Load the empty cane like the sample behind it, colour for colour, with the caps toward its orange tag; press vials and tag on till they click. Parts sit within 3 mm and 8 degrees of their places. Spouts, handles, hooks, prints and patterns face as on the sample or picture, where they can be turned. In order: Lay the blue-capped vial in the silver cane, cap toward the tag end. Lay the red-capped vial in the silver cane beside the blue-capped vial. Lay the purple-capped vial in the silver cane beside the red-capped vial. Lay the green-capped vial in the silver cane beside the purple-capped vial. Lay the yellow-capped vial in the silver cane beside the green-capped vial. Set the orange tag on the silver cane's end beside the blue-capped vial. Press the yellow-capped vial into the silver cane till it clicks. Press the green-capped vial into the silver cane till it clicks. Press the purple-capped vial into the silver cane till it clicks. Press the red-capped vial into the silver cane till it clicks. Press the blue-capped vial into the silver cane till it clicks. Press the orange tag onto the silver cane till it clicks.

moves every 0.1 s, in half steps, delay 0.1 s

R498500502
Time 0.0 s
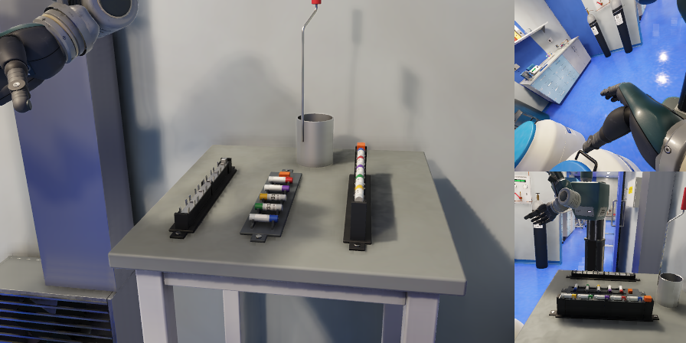C519 R431524383504547412401512502096t515488623i521606624m504606625r487607622l472604602e400448399

B501500504
B502499514
B504499528
B506498542
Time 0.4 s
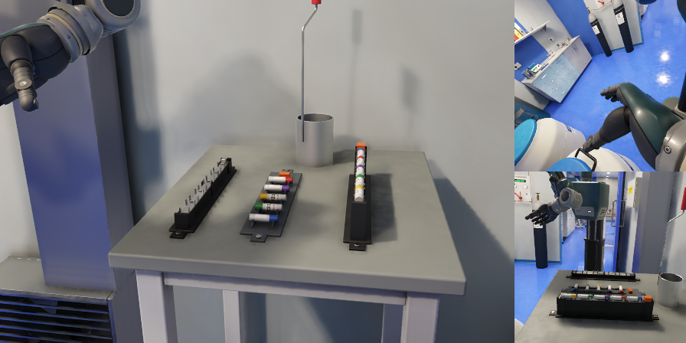C519 R434524386507547412401512498096t515488623i521606624m504606625r487607622l472604602e403449401

B509498554
B510497563
B511498570
B512497575
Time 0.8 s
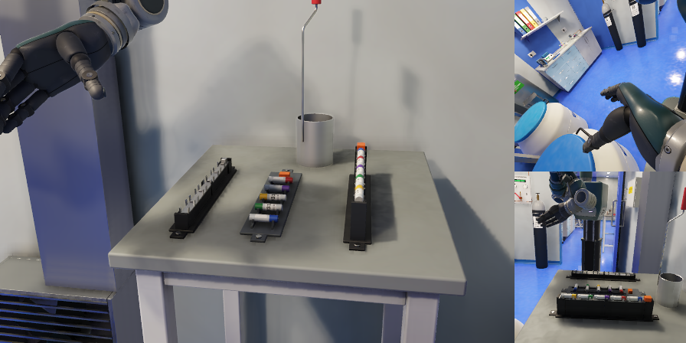C519 R449524400523547415403512481096t515488623i521606624m504606625r487607622l472604602e416449409

B512497577
B512497576
B511498572
B510498565
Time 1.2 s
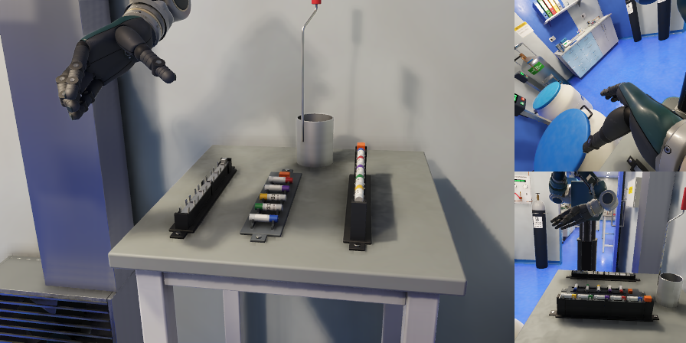C519 R464524421541547422409512460096t515488623i521606624m504606625r487607622l472604602e430449423

B508498556
B507498546
B505499533
B503499519
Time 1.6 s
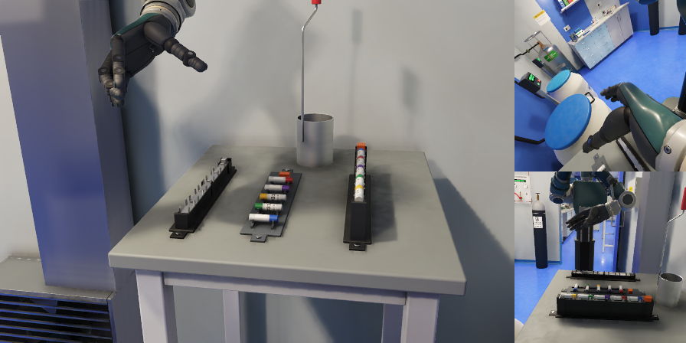C519 R471524436552547429416512447096t515488623i521606624m504606625r487607622l472604602e437448433

hold
hold
hold
hold
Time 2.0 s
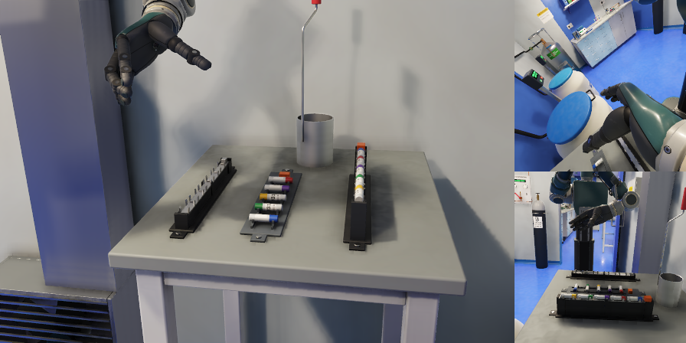C519 R471524437553547429417512446096t515488623i521606624m504606625r487607622l472604602e437448433

hold
E499500
E485500
E458499
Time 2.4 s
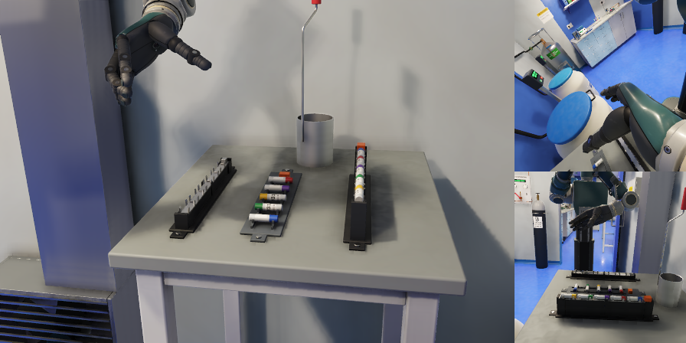C519 R471524437552547429417512446096t515488623i521606624m504606625r487607622l472604602e437449433

E428499
E410498
E413498
E437499
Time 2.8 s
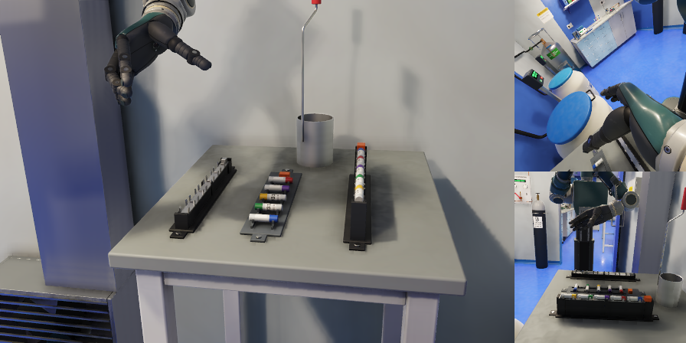C519 R471524437553547429417512446096t515488623i521606624m504606625r487607622l472604602e437449433

hold
hold
hold
hold
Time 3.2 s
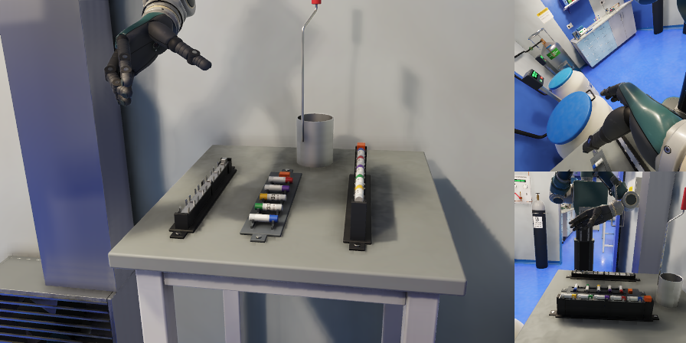C519 R471524437553547429417512446096t515488623i521606624m504606625r487607622l472604602e437449433

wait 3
Ri499500500m500496500
Ri497500500m500476497r500484501l500495502
Ri496500500m501449480r500456492l502471507
Ri495500500m502445456r502438465l506442491
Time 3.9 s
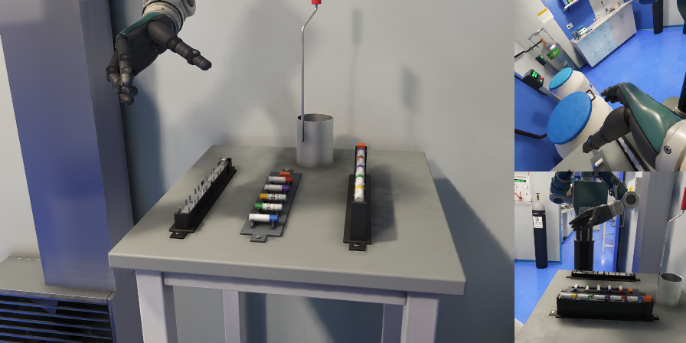C519 R471524437553547429417512446089t515488623i518605624m504578621r487586622l472595606e437449433

Rm502466457r503453448l507442463
Rm501488474r502479458l505468455
Rm501498492l501493470
Rm500499495l500500490
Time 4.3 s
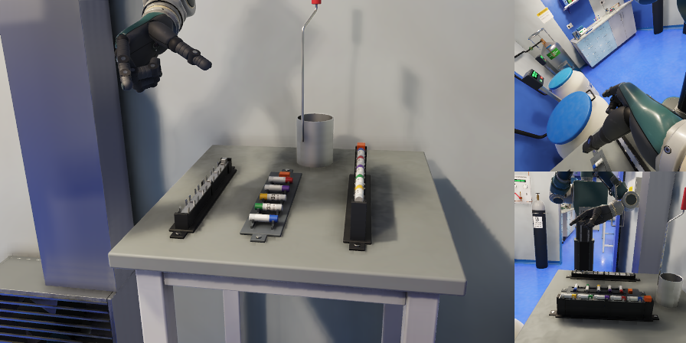C519 R471524437553547429417512446072t515488623i515605624m506544579r490540570l479539565e437449433

Rr500500498l501500498
R496502500502502502500t500503501i500491502r500501496l500500496
R494514492512506506500t500509502i500486502l500501496e517514464
R492522486520510510500t500511501i500484501e527522441
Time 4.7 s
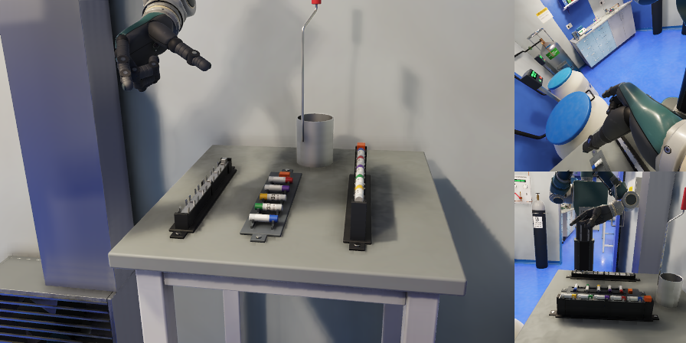C519 R471525437550551430415512448064t515491624i515597625m506543575r490540566l479539561e439449431

R494518488516508508500t500511500i500488500e521518454
R496506496t500510500i500489500
Rt500511500i500488500
Rt500512500i500488500
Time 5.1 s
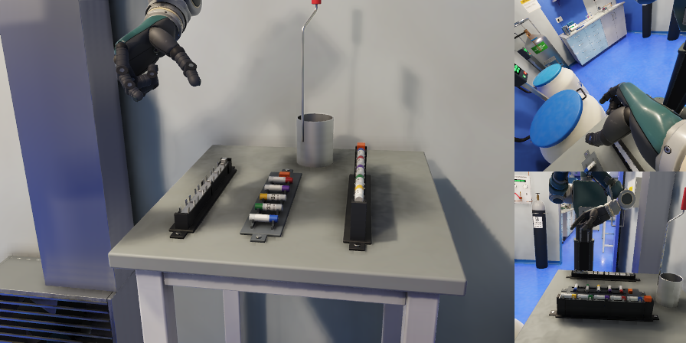C519 R470528435546557432413513452042t515505625i515581626m506543575r490540566l478539560e441451425

Rt500511500i500488500
Rt500510500i500488500
Rt500509500i500494500
R498502500502500500500t500509500i500494500
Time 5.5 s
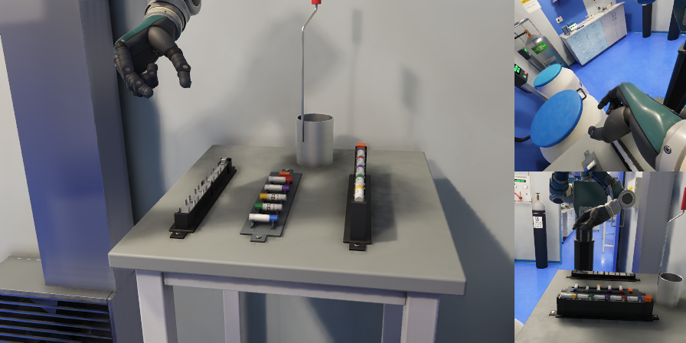C519 R470528435546557432413513452022t515518625i515567626m506543575r490540566l478539560e441451425

R496510496508504504500t500510500i500496500
R492522492518508508500t500503499i500495499e507506472
R490534488530514513500t501515496i502483495m500500498r500500498l500500498e507504456
R488542488542520515500t500503500i499500500m500501500r500500501l501500500e507506440
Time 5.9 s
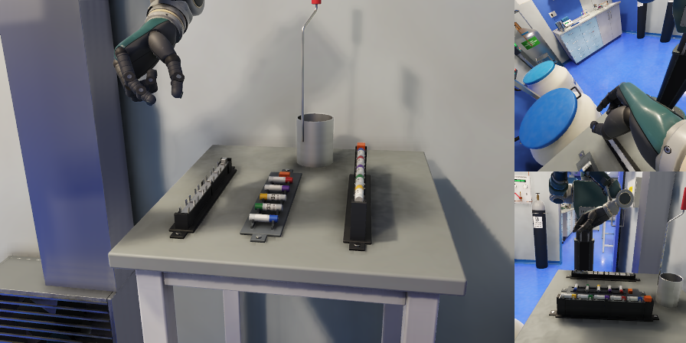C519 R469532434539568437410513459008t516528624i516559624m506543574r490540565l478539559e442452419

R486548490552524517500i499504501r500500501e508512424
R484552496560528517500t500500501i500502500r500500501l500500501e504516412
R486550504566532516500t500500501i500503501m500499500e500520402
R492544512572538512500m500499500e495526392
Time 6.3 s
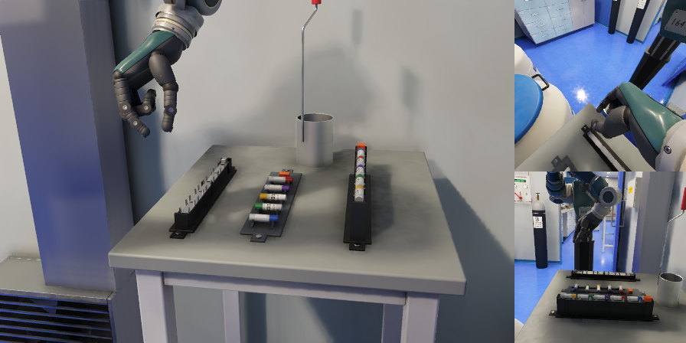C519 R466544434519592465402514484006t516531624i516559624m506544575r490540566l478539560e443455402

R500534518574542506500i499504501e487530386
R512522518576546500500e479534385
R528510517574550496500e469538387
R540502507568554492500e463544391
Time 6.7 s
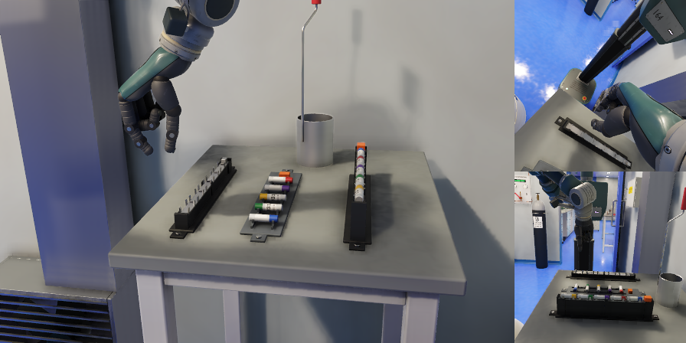C519 R468549439514598513403510524008t515530625i515563625m506544575r490540566l478539560e438461378

R550494495562556489500e456544399
R556488483554558485500e452542407
R559486471546556485500e450538419
R555486461538552487500e452538431
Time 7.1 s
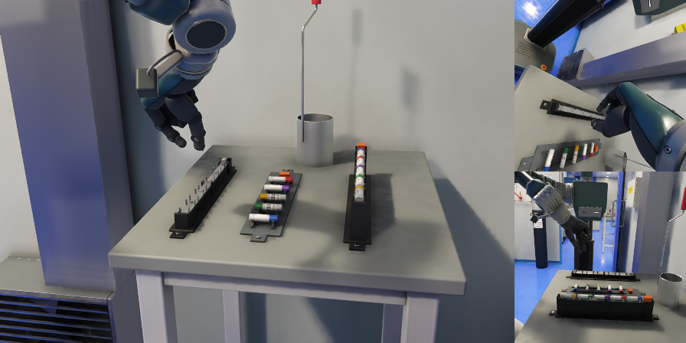C519 R481547437534585541423500563008t515530625i515563625m506544575r490540566l478539560e428469359

R549488455528546489500e455534443
R541492457520538490500e461528455
R529494465514528492500e471522467
R517496476510518494500e479516477
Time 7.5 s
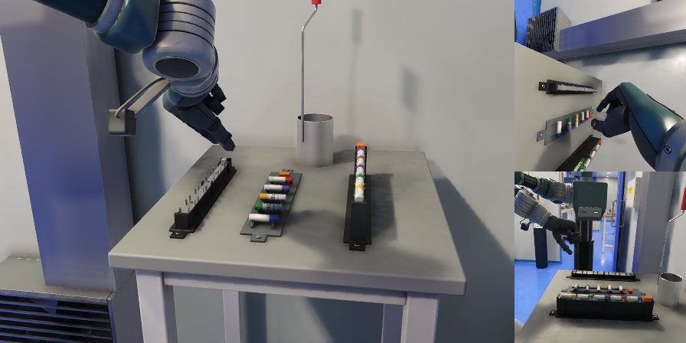C519 R491545427551575542443492582008t515530625i515563625m506544575r490540566l478539560e420475349

R506498490504510496500
R500500500
hold
hold
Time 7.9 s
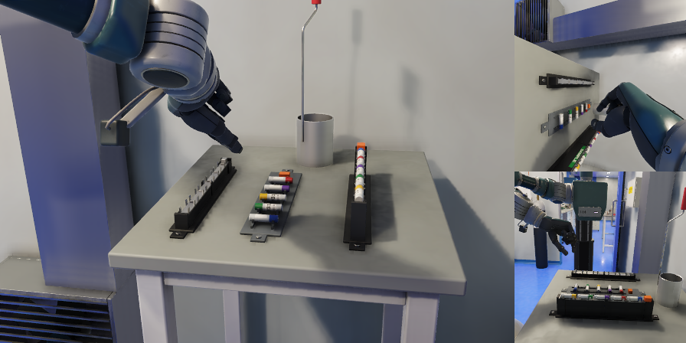C519 R493544426554573541447491584008t515530625i515563625m506544575r490540566l478539560e419475348

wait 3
R496498504
hold
R496498502
hold
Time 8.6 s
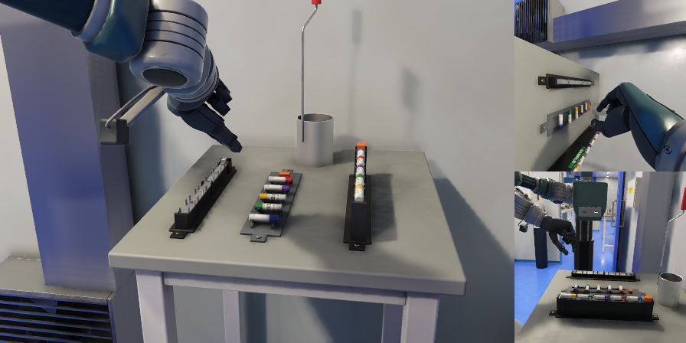C519 R492544426554573541447492584008t515530625i515563625m506544575r490540566l478539560e419475347

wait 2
R502496508502502498500
R510492518508504496500
R519488532514508492500
R533482545520514488500e512528502
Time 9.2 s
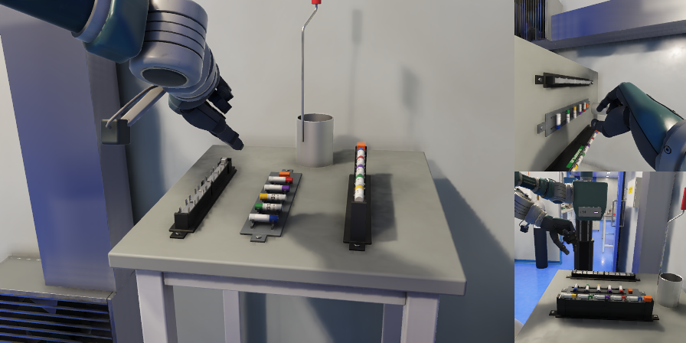C519 R494543428556571543448489585008t515530625i515563625m506544575r490540566l478539560e420477347

R543476555524522485500e514532504
R553472555528530485500e518544506
R557474549528536487500e516558504
R561482535526542491500e514566504
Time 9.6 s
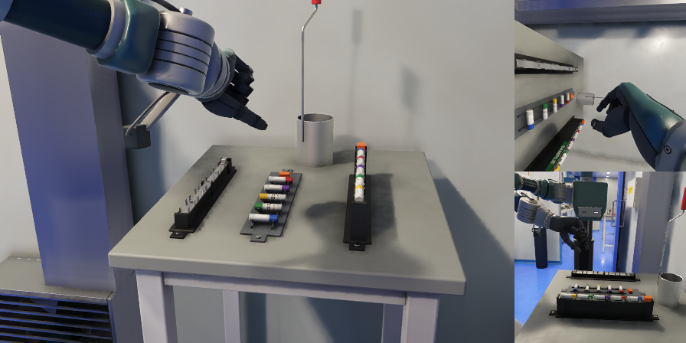C519 R505538439570557544462477590008t515530625i515563625m506544575r490540566l478539560e423485349

R558496521522548499500e512570504
R550516505516552510500e504578504
R534538495510550520500e502582506
R516556486503544530500e496582506
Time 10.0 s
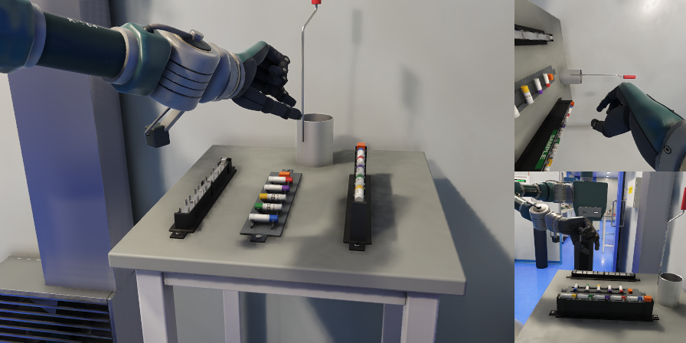C519 R517539441580555525496464593008t515530625i515563625m506544575r490540566l478539560e425500350

R496566482493534536500e492578506
R482562480483522534500e490564506
R476552479477512529500e492554508
R470544481475504527500e494544510
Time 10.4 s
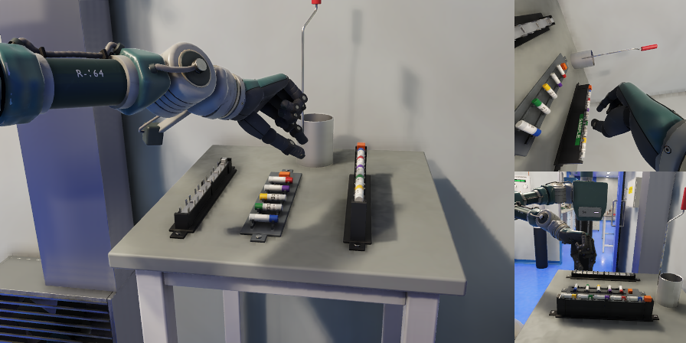C519 R516552436568573503524473593008t515530625i515563625m506544575r490540566l478539560e423514351

R464538485475498525500e492540508
R460530487479494524500e494534508
R460524491485492522500e494528506
R466518493490490520500e494524506
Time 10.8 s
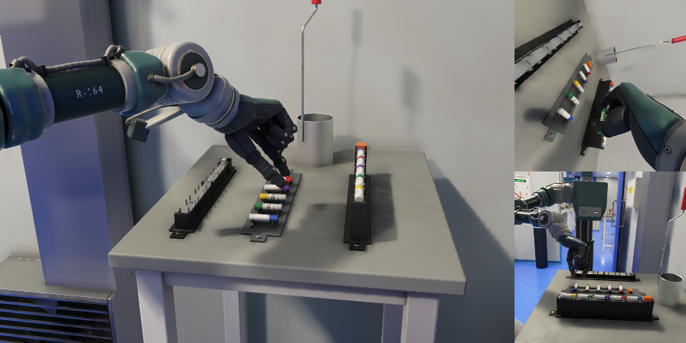C519 R508561432553584492525493597008t515530625i515563625m506544575r490540566l478539560e421521353

R474512495492490514500e496516504
R482508498494494508500e498508502
Re500504502
R496500502
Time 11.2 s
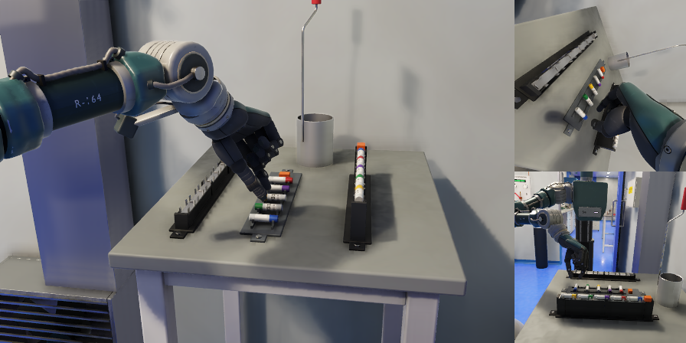C519 R503563431547588491520500598008t515530625i515563625m506544575r490540566l478539560e421524353

hold
hold
R500510504502500502500
R500522504502502502500
R500534504
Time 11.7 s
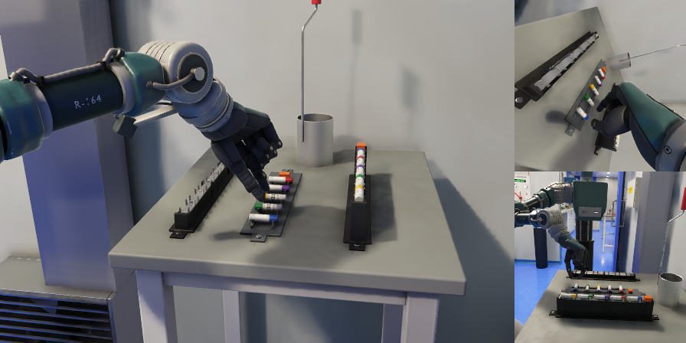C519 R504565431546589491520499598008t515530625i515563625m506544575r490540566l478539560e421525354

R500540504
R498538504
R496530502t499505499i500497500
R498516502500500500500t500507499i501495500
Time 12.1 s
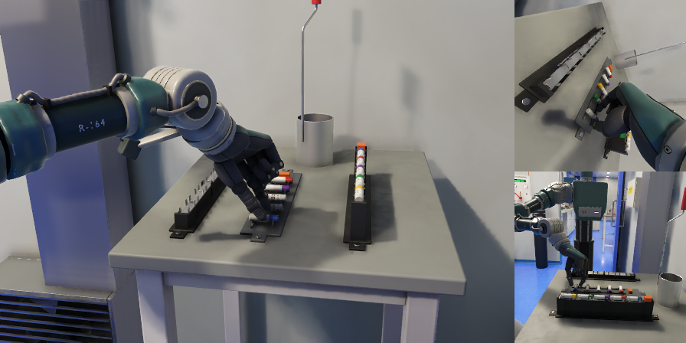C519 R504573431545589491521499598008t515530625i515563625m506544575r490540566l478539560e420528355

R498508502t500506500
Rt500504500i500495500
Rt500499500i500495500
Rt500501500i500497500
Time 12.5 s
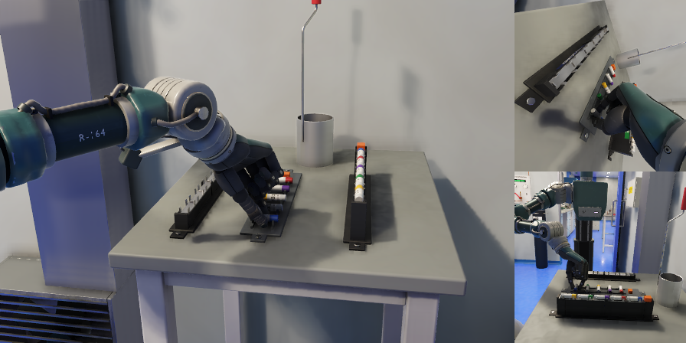C519 R504574431545589491521499598001t515535625i516558626m506543575r490540566l478539560e420528355

Rt501507498i501495498m500500499r500500499l501500499
Rt501509498m500500497r500500497l501500497
R498496500t501510498i501494498
R498490502m500500497r500500497l500500497
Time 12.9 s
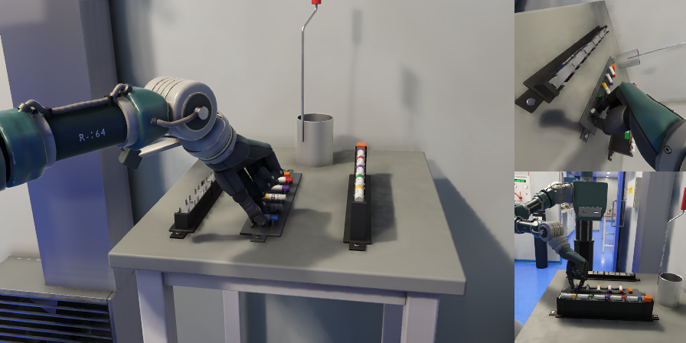C519 R504574431545589491521499598000t515536625i516558626m506544573r490540564l479539558e420528355

R498482504500498500500t500507498i501493498m500500497r500500497l500500498
R496476506500494500500m500500497l500500498
R494472512500488500500t501506498i501493498m500500497r500501498l500501498
R492470518500480500500t501505498i501494498
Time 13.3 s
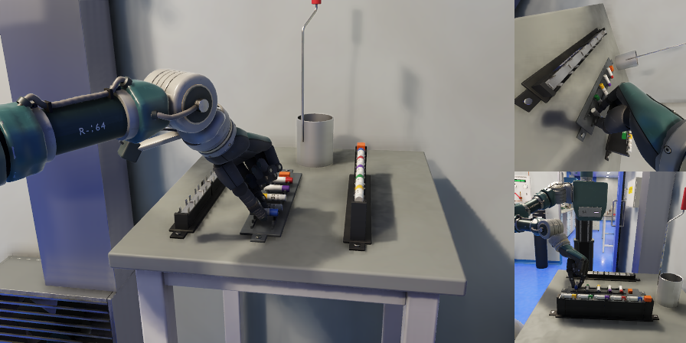C519 R503571432545589493518499598000t515537625i516558626m506544569r490540561l479539555e420527355

R489472526500470500500
R487474532500464500500l501500500
R483480540500460500500
R481486546500460500500
